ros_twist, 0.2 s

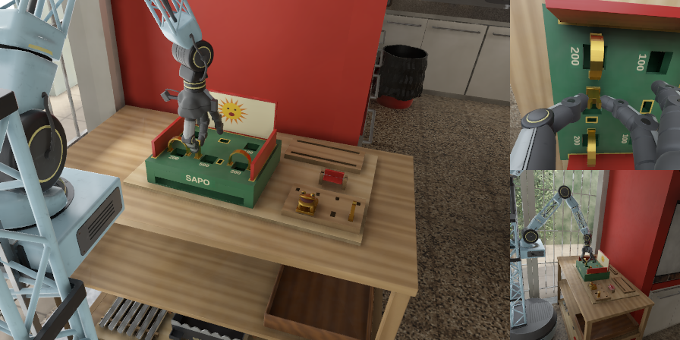R 611 -107 142, 5 0 -100, 99 -9 5, 14, tips 0 -21 175, 30 95 176, 0 16 177, -30 95 176. Camera -403 -508 777, 81 18 -56, 24 -97 4

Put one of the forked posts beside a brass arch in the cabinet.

twist: {linear: {x: 0.001, y: 0.001, z: 0.006}, angular: {x: 0.00, y: 0.00, z: 0.00}}
gripper: {position: 0.001}
thumb: {thumb_x: 0.000, thumb_y: -0.049, thumb_z: 0.023}
index: {index_x: 0.000, index_y: 0.000, index_z: 0.000}
middle: {middle_x: 0.000, middle_y: 0.069, middle_z: 0.034}
ring: {ring_x: 0.000, ring_y: 0.000, ring_z: 0.000}
